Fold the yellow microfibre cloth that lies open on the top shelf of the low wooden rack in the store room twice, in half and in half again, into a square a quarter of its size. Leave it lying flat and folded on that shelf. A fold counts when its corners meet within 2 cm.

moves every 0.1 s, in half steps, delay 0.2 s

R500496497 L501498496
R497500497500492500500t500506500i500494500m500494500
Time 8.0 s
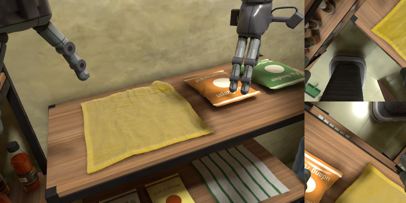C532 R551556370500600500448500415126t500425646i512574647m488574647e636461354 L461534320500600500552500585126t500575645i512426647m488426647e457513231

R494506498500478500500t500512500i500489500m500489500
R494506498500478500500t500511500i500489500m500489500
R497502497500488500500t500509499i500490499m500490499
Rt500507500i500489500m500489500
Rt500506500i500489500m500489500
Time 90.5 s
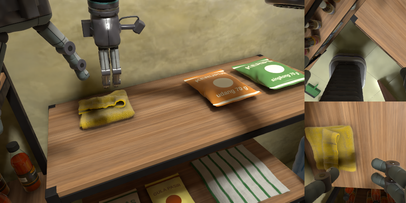C532 R469555379485597518527521406047t500468645i512532646m488531647e570512374 L461534320500600500552500585126t500575645i512426647m488426647e457513231

R441536550508508499500
R448544545510508501500
R453554542510508501500
R464564535510508501500
R478572529507506501500
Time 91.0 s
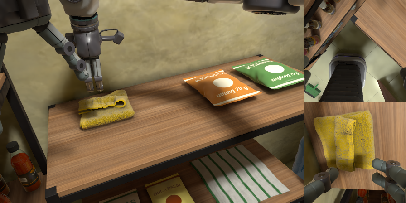C532 R455565391487596524520527406048t500467645i512532646m488532647e555514368 L461534320500600500552500585126t500575645i512426647m488426647e457513231

R487572521507504501500
R495560512504502501500
R499544504
R502528501
R501512498
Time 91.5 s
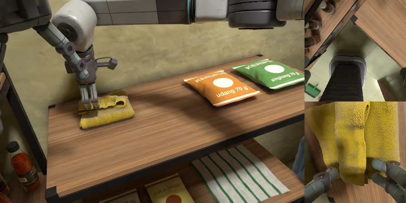C532 R450583398489595530517531406048t500467645i512532646m488532647e550519364 L461534320500600500552500585126t500575645i512426647m488426647e457513231

hold
hold
hold
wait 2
R504494498
hold
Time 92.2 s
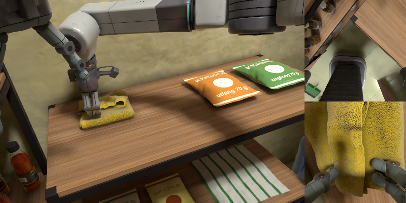C532 R450586398488595530517531406048t500467645i512532646m488532647e550520364 L461534320500600500552500585126t500575645i512426647m488426647e457513231

hold
hold
R499500502505502497500
R496502505509502492500
R495500512508502494500
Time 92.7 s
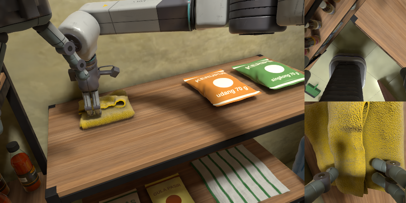C532 R451586399489595530516531407048t500467645i512532646m488532647e550520364 L461534320500600500552500585126t500575645i512426647m488426647e457513231

R496496517
R499494523501500498500
R497492521
R498492517
R499492510
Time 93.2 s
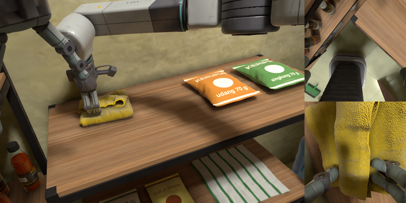C532 R449586403493594534517535408048t500467645i512532646m488532647e545519361 L461534320500600500552500585126t500575645i512426647m488426647e457513231

hold
R501494498
hold
hold
R503496497495502503500
R504496498488504508500
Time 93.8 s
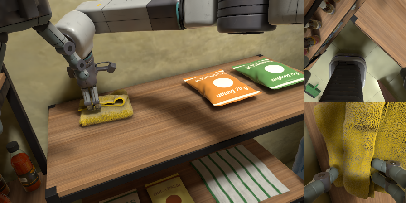C532 R449585406493594534517535408048t500467645i512532646m488532647e544518360 L461534320500600500552500585126t500575645i512426647m488426647e457513231

R506496502480504511500
R506498502474504515500
R507500504470506516500
R509504502470506514500
R506502500478504510500
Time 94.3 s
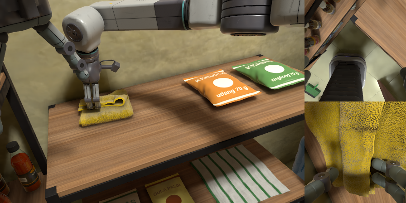C532 R450586407484597516510518402048t500467645i512532646m488532647e547520362 L461534320500600500552500585126t500575645i512426647m488426647e457513231

R503500497485504508500
hold
hold
hold
hold
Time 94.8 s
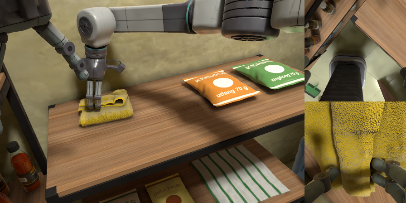C532 R450587407479598505507506400048t500467645i512532646m488532647e547521361 L461534320500600500552500585126t500575645i512426647m488426647e457513231

Rt500505500i500495500m500495500
hold
Rt500505500i500495500m500495500
Rt500505500i500495500m500495500
Rt500505500i500495500m500495500
Rt500505500i500495500m500495500
R503496497t500505500i500495500m500495500
